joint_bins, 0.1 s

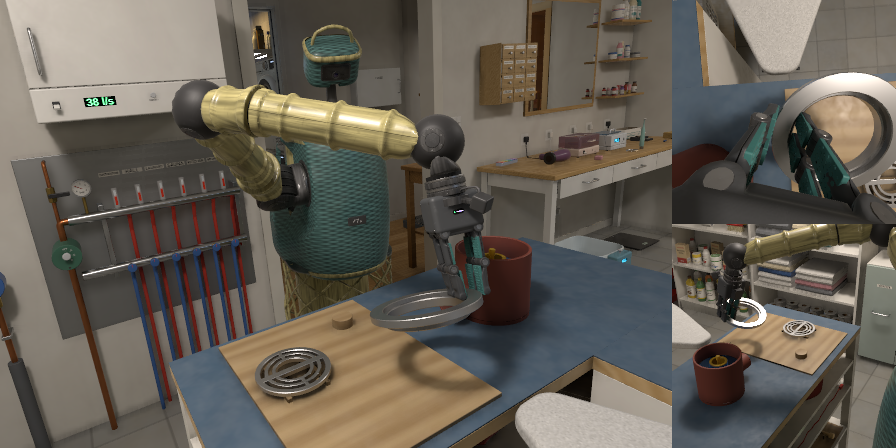R joints 125 26 57 87 111 65 60, 882 -76 161, 29 4 -96, -13 -99 -8, 25. Torso joints 517. Camera 1431 -458 465, -92 29 -28, 32 94 -8

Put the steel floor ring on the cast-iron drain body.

133 126 128 136 121 122 136 1 128
